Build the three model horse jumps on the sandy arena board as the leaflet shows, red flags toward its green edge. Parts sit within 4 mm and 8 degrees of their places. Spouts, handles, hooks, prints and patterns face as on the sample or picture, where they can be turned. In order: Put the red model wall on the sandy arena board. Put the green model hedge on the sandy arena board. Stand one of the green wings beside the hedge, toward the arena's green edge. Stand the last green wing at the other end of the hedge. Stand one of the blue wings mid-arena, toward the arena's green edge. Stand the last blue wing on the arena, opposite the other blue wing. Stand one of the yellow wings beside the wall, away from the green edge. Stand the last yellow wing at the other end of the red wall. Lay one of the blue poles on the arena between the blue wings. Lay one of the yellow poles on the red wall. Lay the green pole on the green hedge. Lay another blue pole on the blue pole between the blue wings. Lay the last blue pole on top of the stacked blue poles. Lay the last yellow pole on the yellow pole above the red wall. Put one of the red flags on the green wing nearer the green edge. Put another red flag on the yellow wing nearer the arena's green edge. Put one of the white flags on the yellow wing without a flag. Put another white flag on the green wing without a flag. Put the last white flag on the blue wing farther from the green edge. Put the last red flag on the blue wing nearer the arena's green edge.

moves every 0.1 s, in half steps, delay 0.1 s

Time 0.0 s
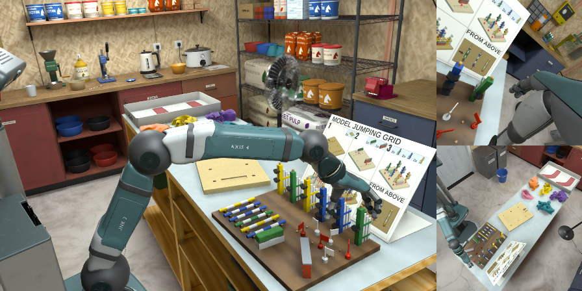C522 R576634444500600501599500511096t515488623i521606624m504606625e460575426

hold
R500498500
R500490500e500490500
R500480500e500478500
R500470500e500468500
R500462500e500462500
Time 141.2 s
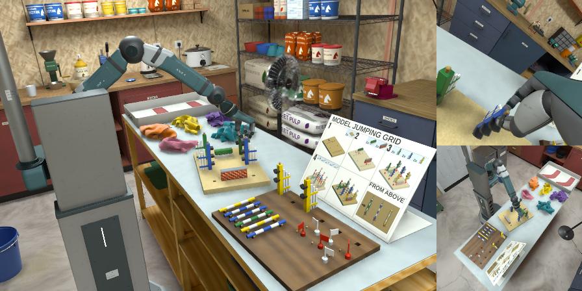C522 R520639603500600504599499512003t516533624i516557626m507546562e420537581

Rt500497500i500503500
Rt500496500i499505500
R500502500t500491500i499511499m500499505
Rm500498507
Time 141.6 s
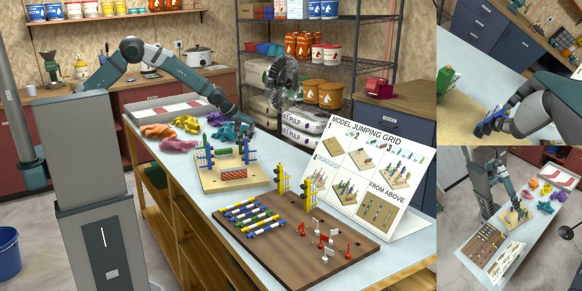C522 R520639603500600504599499512009t516529624i515561626m507546562e420537581

Rt500497500i500506500m500497506
Rt499501500i500501500m499499505
Rm499501504
Rm499501504
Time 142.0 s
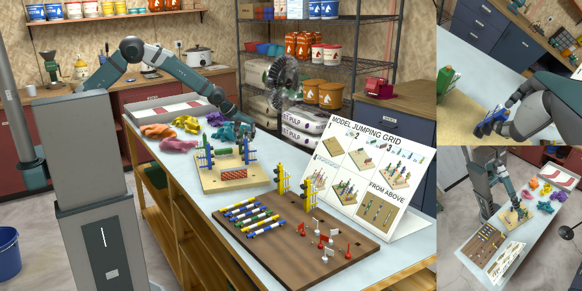C522 R520639603500600504599499512016t515525624i515569625m506543570e420537581

Rm500500502
Rm500500502
R500496500
R500474500
R497454506500498500500t500498500i500502500
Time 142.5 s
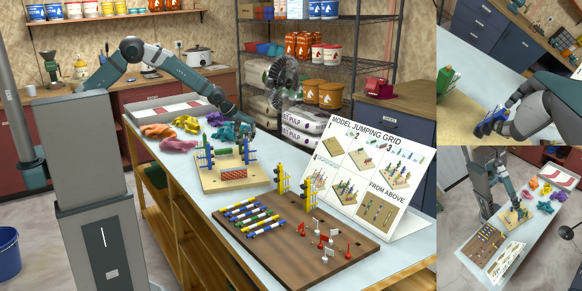C522 R520639603500600504599499512016t515525624i515569625m506543573e420537581

R482458528500494500500
R465472557500488500500
R448486586499484501500
R438492601499480501500
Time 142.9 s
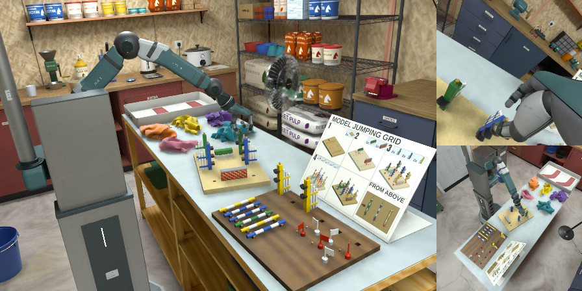C522 R516631608500600504599499516018t515524624i515570625m506544574e415532583

R432494609500478500500
R432494612500476500500
R432494615499476501500
R430496613500476503500
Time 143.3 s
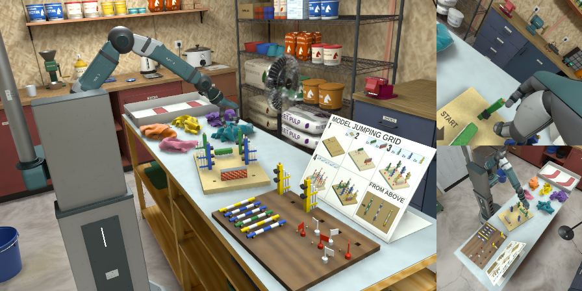C522 R503630630500600503595499532019t515523624i515571625m506544574e408528590

R435494609500478500500
R438496601500478500500
R450496581500484500500
R462498562501488501500
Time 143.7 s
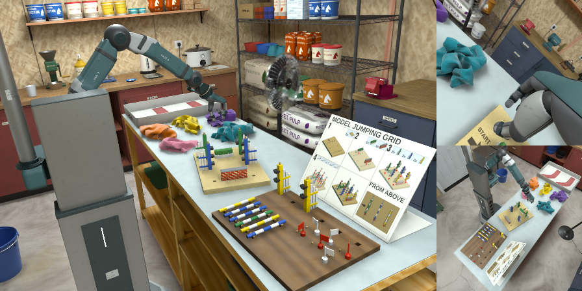C522 R490629651499600502588500547019t515523624i515571625m506544574e403527597

R479498536
R491500514500498500500
hold
hold
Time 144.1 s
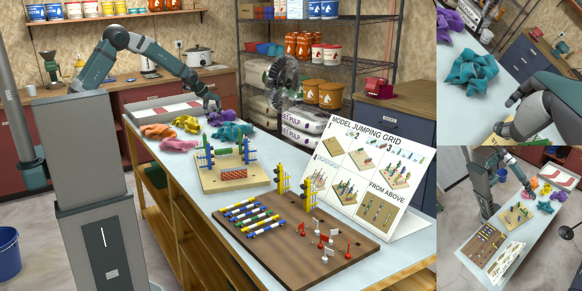C522 R485628660499600502585500552019t515523624i515571625m506544574e401527600

B498500500
B493500500
B485500499
B476500499
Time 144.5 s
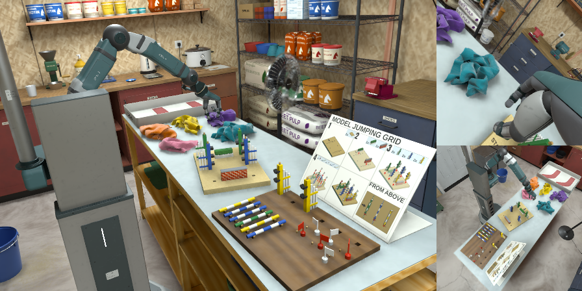C522 R485628659499600502585500552019t515523624i515571625m506544574e402527599

B468500499
B461500499
B454500499
B448500499
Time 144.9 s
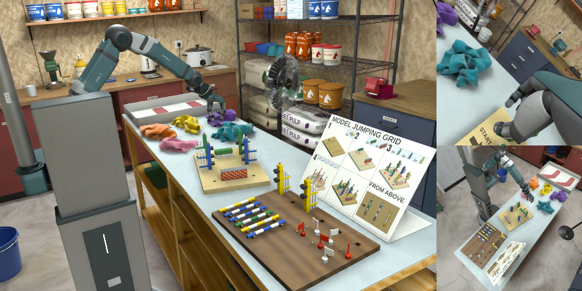C522 R490628649499600502586500552019t515523624i515571625m506544574e407527588

B442500499
B437500498
B433500498
B430500498
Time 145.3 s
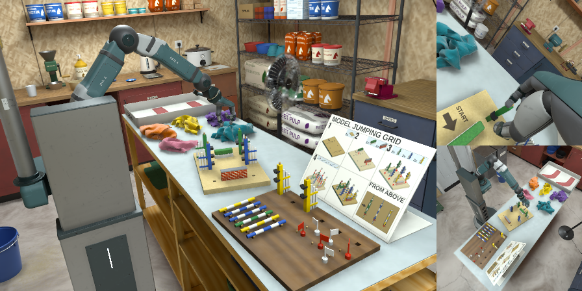C522 R502628626499600502586500551019t515523624i515571625m506544574e418527566

B429500498
B427500498
B427500498
B427500498
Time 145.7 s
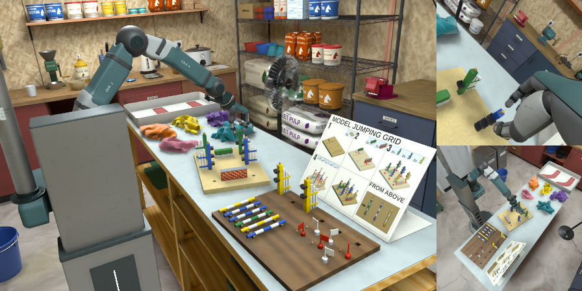C522 R514628602499600502586500551019t515523624i515571625m506544574e432527539

B428500498
B431500498
B435500498
B440500498
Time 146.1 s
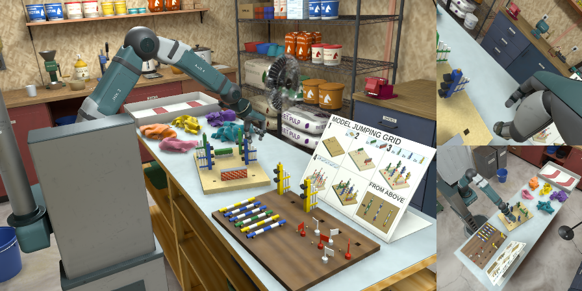C522 R529628570499600503586500551019t515523624i515571625m506544574e445527511

B445500498
B451500499
B457500499
B464500499
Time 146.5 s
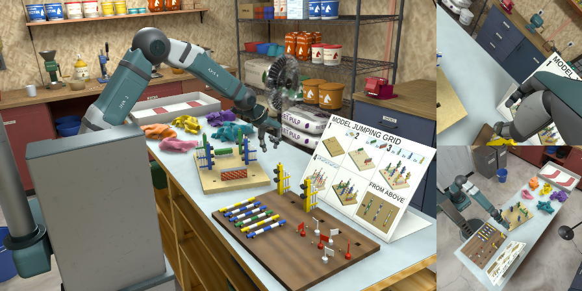C522 R540628548499600503587500550019t515523624i515571625m506544574e456527490

B472500499
B480500500
B488500500
hold
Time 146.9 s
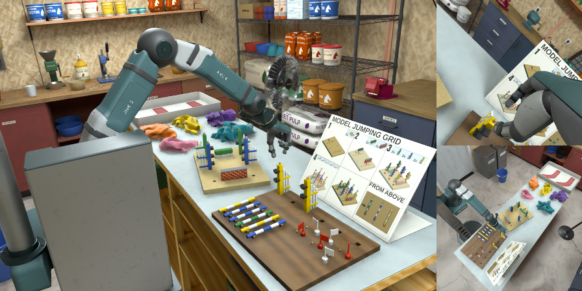C522 R545628537499600503587500550019t515523624i515571625m506544574e461527478

hold
hold
hold
hold
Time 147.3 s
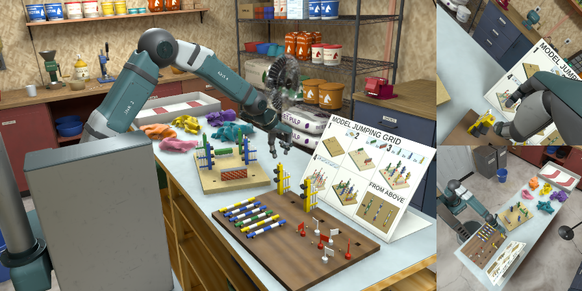C522 R546628535499600502587500550019t515523624i515571625m506544574e462527477

R499524501
R497548506501500501500
R498556504
R500546503
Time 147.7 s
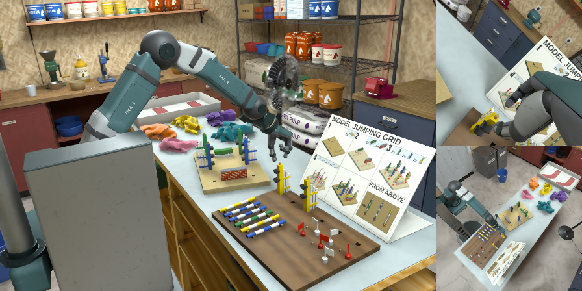C522 R546633536498600503587500550019t515523624i515571625m506544574e463529479

R500528500
hold
hold
Rt500505500i500496500
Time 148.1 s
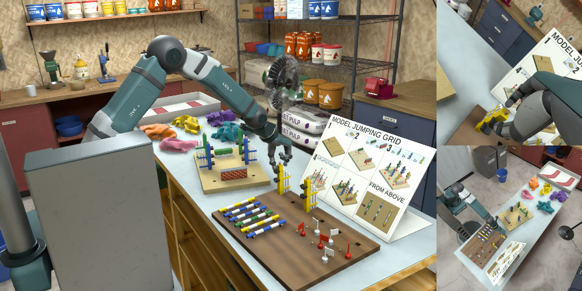C522 R546640536498600503587500550019t515523624i515571625m506544574e466532480

R500500500500500500500
R500500500i500496500
Rt500504500i500495500
Rt500503500
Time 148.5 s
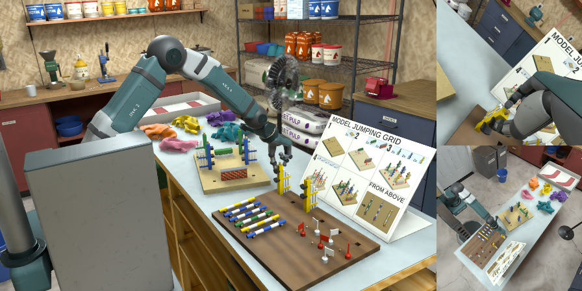C522 R546640536498600503587500550013t515527624i515568625m506544574e466532480

Rt500503500i500495500
Rt500503500i500495500
Rt500503500i500495500
Rt500504500i500495500
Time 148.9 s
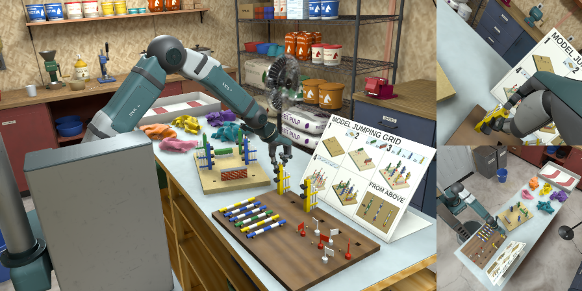C522 R546640536498600503587500550007t515531624i516563625m506544574e466531480

Rt500499500i500499500
Rt500506498i501493497m500500499
Rt501512496i502487495m500500497
Rt502517494i503484494
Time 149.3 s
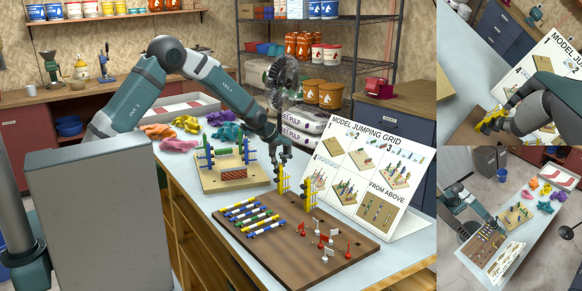C522 R546640536498600503587500550005t515532624i516559625m506544574e466531480

Rm500500497
Rm500500497
Rm500500497
Rm500500497
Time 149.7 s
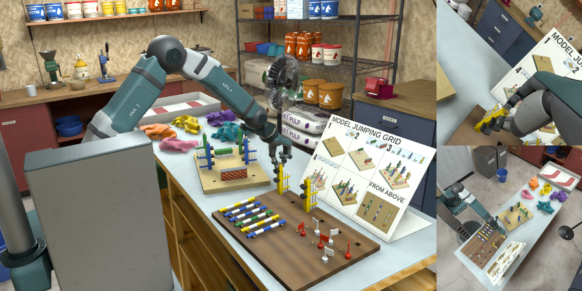C522 R546640536498600503587500550002t515534624i516558625m506544570e466532480

R499496499
R499480499m500500497
R500460497
R505448487500502500500
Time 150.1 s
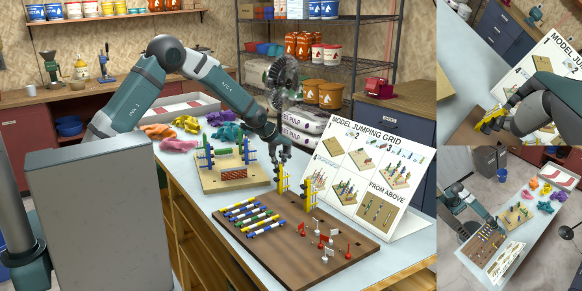C522 R546638536498600503587500550003t515534624i516558625m506544567e465531480

R511440476500506500500t502515495m500500497
R517428460500508500500
R523414446500510500500
R527406437500512500500
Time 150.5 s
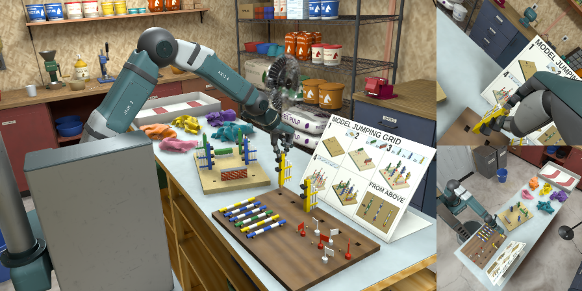C522 R548626531498600503588500547002t515534624i516558625m506544564e461525475

R527404435500512500500
R527406437499512501500
R525414442499512501500
R520430451500510500500
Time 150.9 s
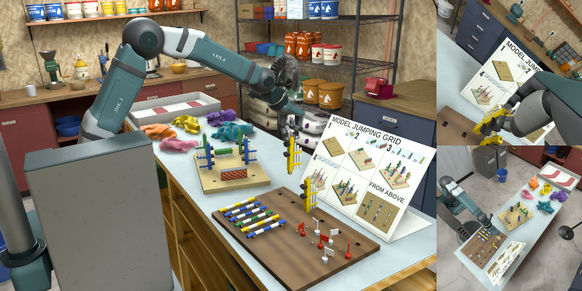C522 R553608520499600503592500540002t515534624i516558625m506544563e455519467

R516450464500506500500
R509474481
hold
R501498499500500500500
